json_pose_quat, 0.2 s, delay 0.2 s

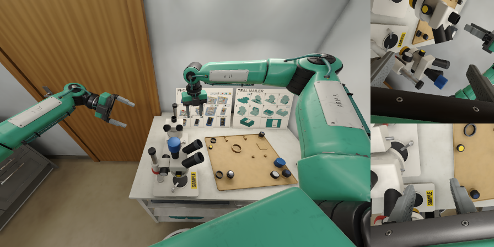R 599 -222 293, -5 -5 -100, -17 -98 6, 53. L 646 96 326, -29 -81 -50, 9 -55 83, 110. Base. Camera 137 -25 690, 70 -22 -68, -30 -95 0
{"right": {"position": [0.599, -0.222, 0.293], "rotation": [0.028, 0.996, -0.085, -0.021], "gripper": 0.053}, "left": {"position": [0.646, 0.096, 0.326], "rotation": [0.475, 0.866, -0.032, -0.152], "gripper": 0.110}, "base": [0.000, 0.000, 0.000]}

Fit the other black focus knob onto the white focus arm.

{"right": {"position": [0.559, -0.312, 0.271], "rotation": [0.049, 0.997, -0.013, -0.065]}, "left": {"position": [0.646, 0.096, 0.327], "rotation": [0.476, 0.866, -0.032, -0.152]}}
